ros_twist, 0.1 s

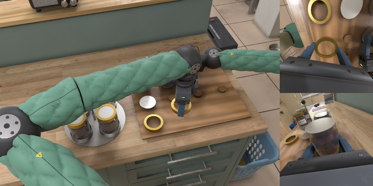R 813 156 46, -3 97 -26, 100 3 0, 71. L 626 147 84, 0 0 -100, 95 -32 0, 71. Camera 81 366 811, 65 -9 -75, -18 -98 -5

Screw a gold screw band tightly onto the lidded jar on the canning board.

right_twist: {linear: {x: -0.002, y: -0.004, z: 0.003}, angular: {x: 0.00, y: 0.00, z: 0.00}}
right_gripper: {position: 0.062}
left_twist: {linear: {x: 0.194, y: 0.014, z: 0.175}, angular: {x: -0.06, y: -0.01, z: 0.63}}
left_gripper: {position: 0.063}
